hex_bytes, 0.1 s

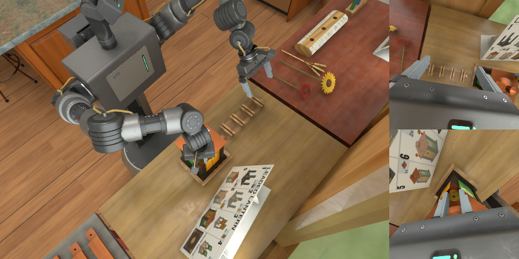R -55 946 359, 0 100 -1, -100 0 -9, 24. L 180 798 603, 35 88 -31, -71 3 -71, 110. Base. Camera 1142, -7 88 46, 100 8 0

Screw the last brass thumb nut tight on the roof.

8008008007FD7FFA78FFF800800800800800800009800800800
